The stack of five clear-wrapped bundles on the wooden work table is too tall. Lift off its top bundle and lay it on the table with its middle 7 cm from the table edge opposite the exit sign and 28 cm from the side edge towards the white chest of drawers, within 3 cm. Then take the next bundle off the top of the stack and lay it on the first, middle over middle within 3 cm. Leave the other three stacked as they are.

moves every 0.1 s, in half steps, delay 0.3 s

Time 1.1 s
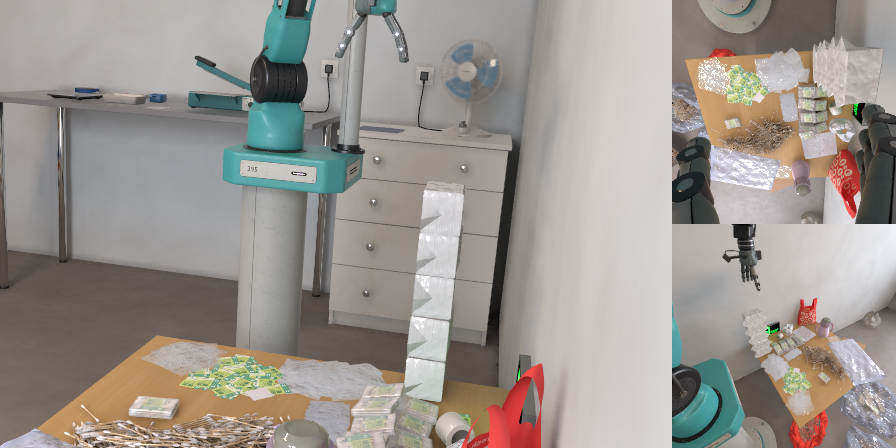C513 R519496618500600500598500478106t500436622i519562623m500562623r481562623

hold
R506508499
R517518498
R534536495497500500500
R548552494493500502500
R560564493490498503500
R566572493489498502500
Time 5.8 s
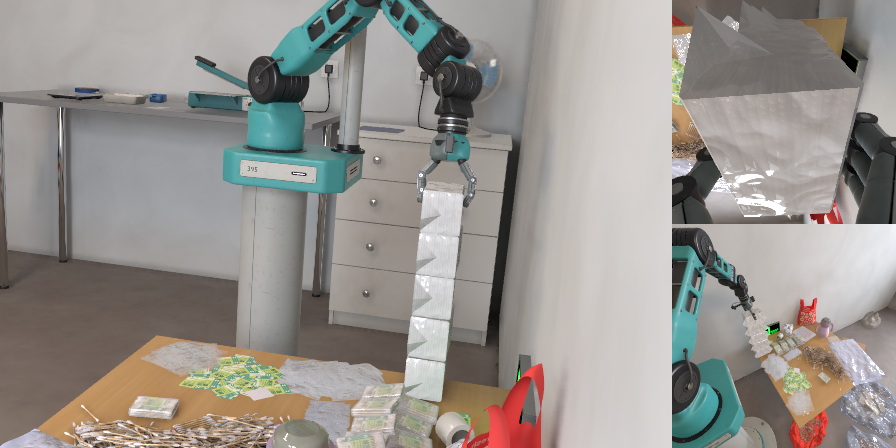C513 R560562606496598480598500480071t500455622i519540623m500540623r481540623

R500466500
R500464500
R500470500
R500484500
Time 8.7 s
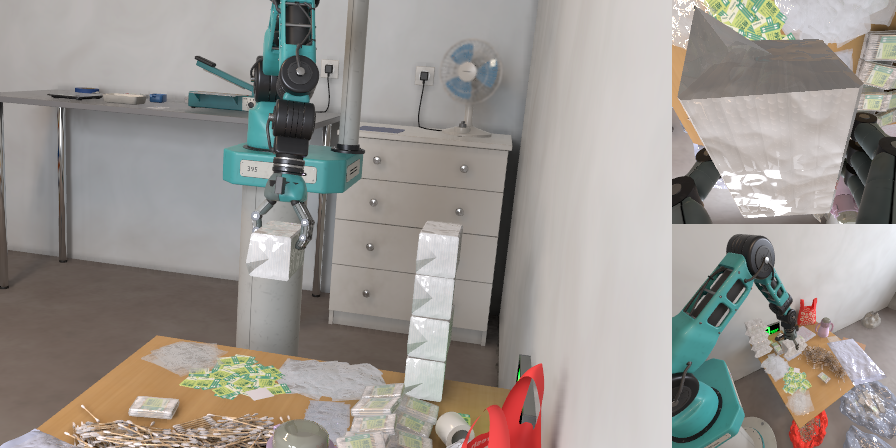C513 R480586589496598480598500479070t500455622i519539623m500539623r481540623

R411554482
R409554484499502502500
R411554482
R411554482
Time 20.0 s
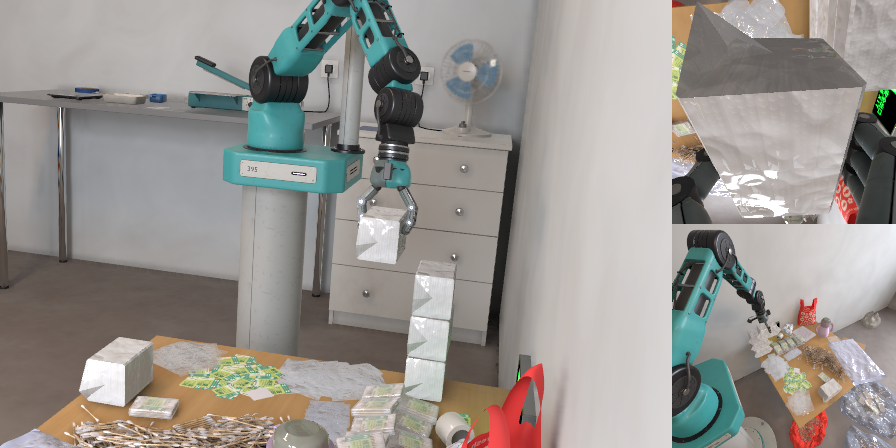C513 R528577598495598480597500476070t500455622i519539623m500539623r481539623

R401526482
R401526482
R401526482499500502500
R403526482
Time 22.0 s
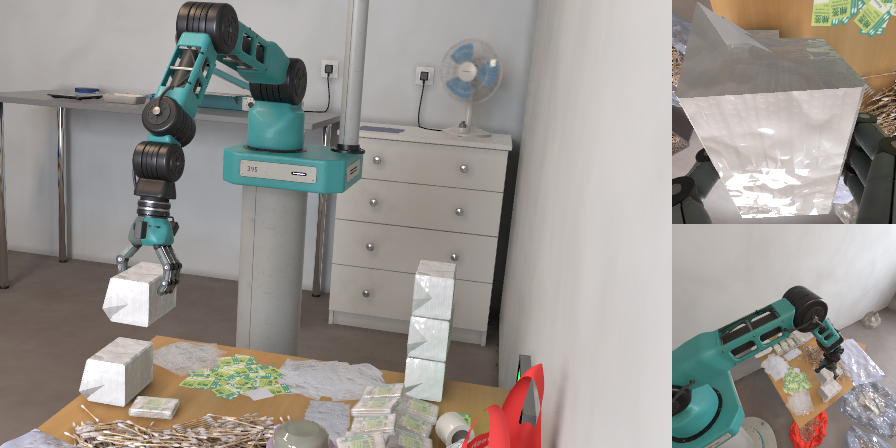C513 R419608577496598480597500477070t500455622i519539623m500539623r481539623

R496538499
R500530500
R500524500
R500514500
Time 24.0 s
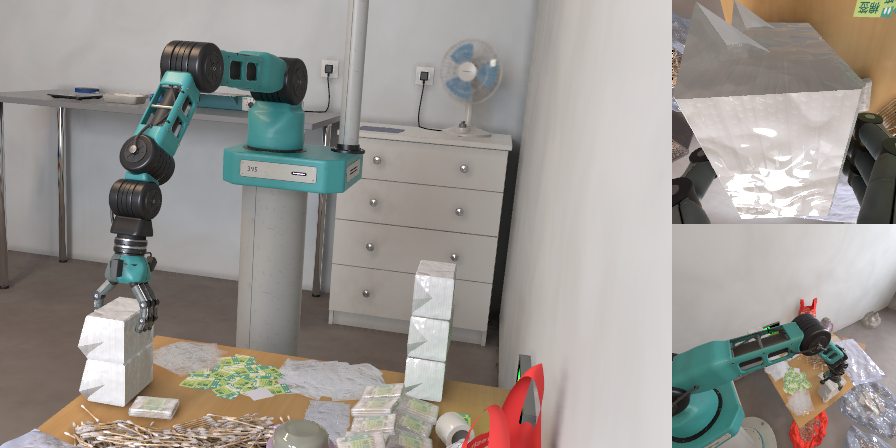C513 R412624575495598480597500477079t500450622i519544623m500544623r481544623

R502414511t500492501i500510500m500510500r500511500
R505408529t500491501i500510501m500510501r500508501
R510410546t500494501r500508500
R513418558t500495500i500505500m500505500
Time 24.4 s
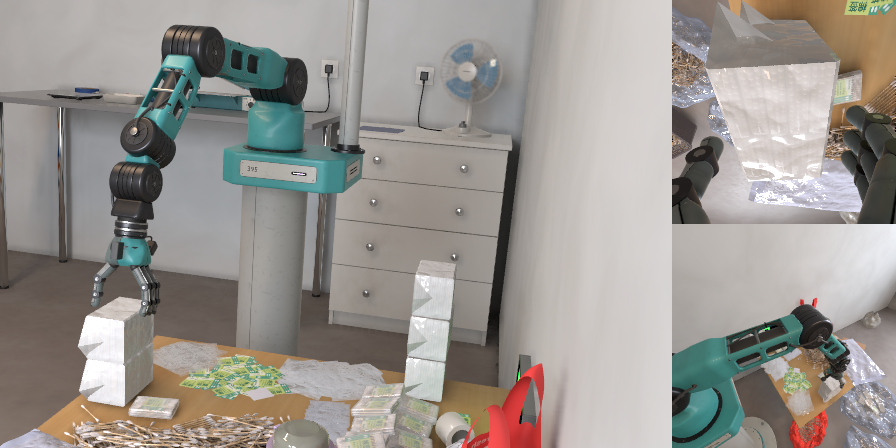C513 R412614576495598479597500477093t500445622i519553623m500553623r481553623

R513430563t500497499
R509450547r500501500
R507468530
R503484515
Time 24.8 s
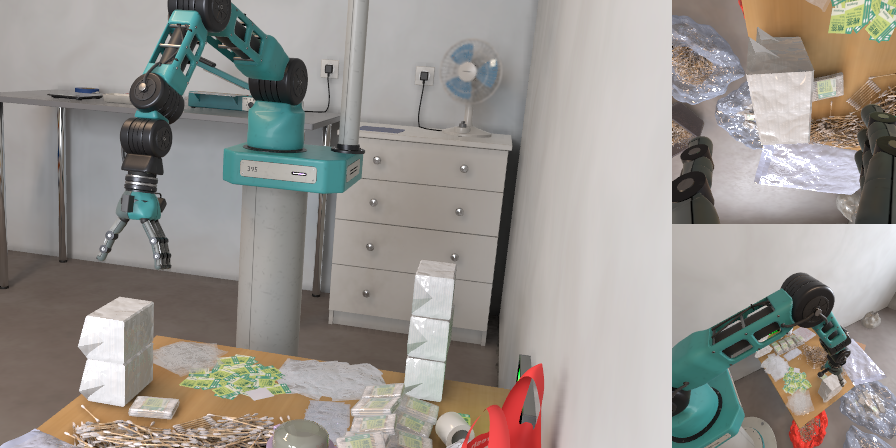C513 R414595587495598479597500477106t500437622i519562624m500562624r481562623

hold
hold
hold
hold
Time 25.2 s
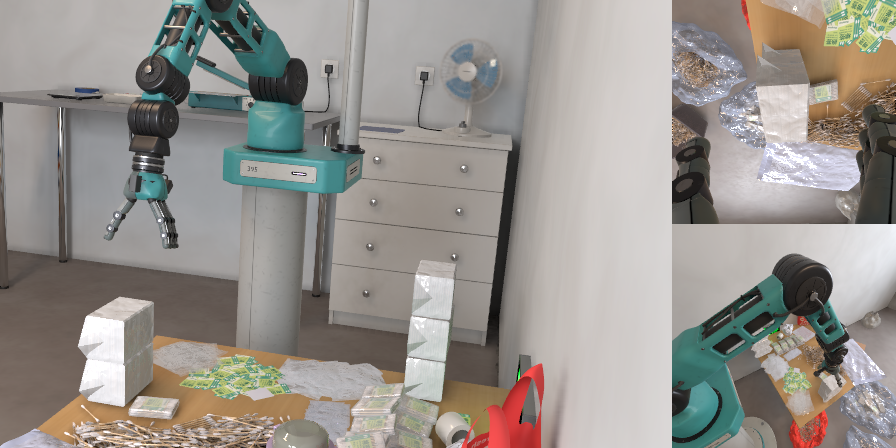C513 R415589593495598479597500477106t500436622i519563623m500562623r481563623

hold
hold
hold
hold
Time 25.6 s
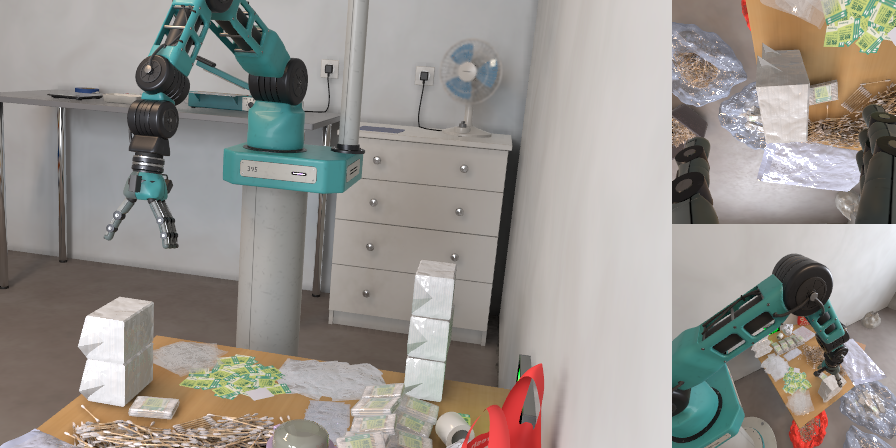C513 R415589593495598480597500477106t500436622i519563623m500562623r481563623

hold
hold
hold
hold
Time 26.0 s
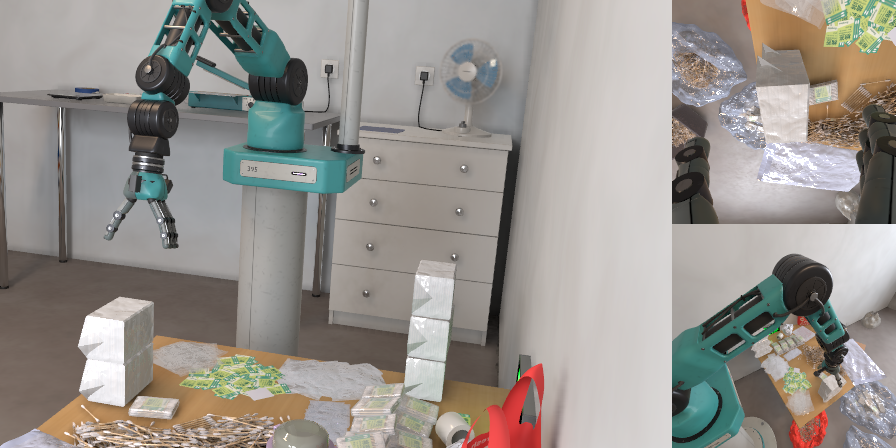C513 R415589593495598480597500477106t500436622i519563623m500562623r481563623

done
